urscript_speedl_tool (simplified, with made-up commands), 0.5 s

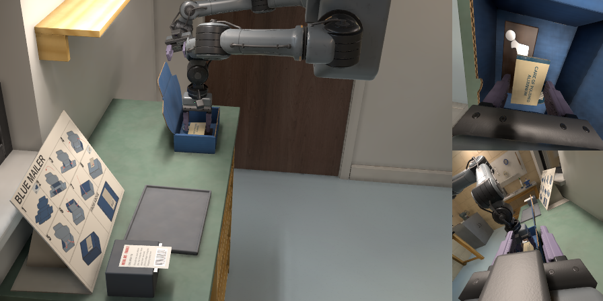R -151 764 1929, -3 9 -100, -96 27 5, 50. L -69 958 1749, 0 100 0, -100 0 6, 65. Base. Camera 993, 2 51 86, 100 -3 0

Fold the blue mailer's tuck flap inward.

right: speedl(in_tool([0.013, 0.032, 0.062, 0.00, 0.01, 0.01]), a=5)
right: rq_move(119)
left: speedl(in_tool([0.055, -0.091, -0.104, 0.00, -0.72, 0.00]), a=5)
left: rq_move(169)
set_base([0.000, 0.000, 0.000])
